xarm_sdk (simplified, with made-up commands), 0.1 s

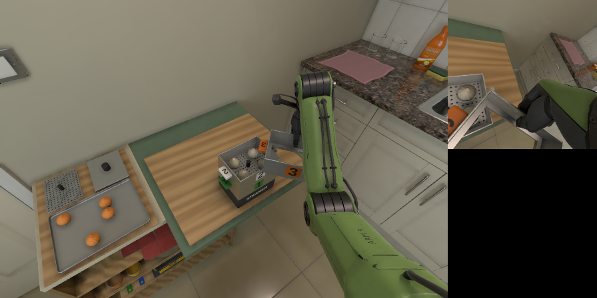R 584 -293 245, -32 2 -95, 86 -41 -30, 0, tips 14 40 124, 23 54 126, 6 55 125, -10 43 56. Base. Camera 129 -10 741, 67 -8 -74, -11 -99 0
arm.set_servo_cartesian([584.2, -293.2, 244.6, -162.4, 6.4, 66.4])
arm.set_gripper_position(0)
arm.move_thumb(14.1, 40.3, 124.5)
arm.move_index(23.2, 54.4, 125.8)
arm.move_middle(6.2, 54.6, 125.0)
arm.move_ring(-9.8, 43.3, 55.6)
base.move(0.0, 0.0, 0.0)

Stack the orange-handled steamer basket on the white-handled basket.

arm.set_servo_cartesian([591.4, -257.6, 247.5, -161.7, 5.5, 76.5])
arm.move_thumb(14.6, 54.4, 119.5)
arm.move_index(21.5, 45.7, 122.5)
arm.move_middle(5.7, 48.2, 121.9)
arm.move_ring(-9.8, 43.4, 55.6)
base.move(-0.3, 0.0, 0.0)
